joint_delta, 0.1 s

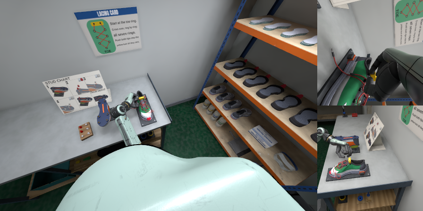R joints -1 10 106 -43 -69 -1, 649 -147 127, 6 -67 -74, 96 -15 21, 3, tips 22 40 129, 24 72 131, 8 52 90, -13 49 80. Torso joints 712. Base. Camera 94 -35 822, 51 -28 -81, -48 -88 0

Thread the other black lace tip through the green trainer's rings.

R489515480479474500499t500500500i500500500m500500500r500500499
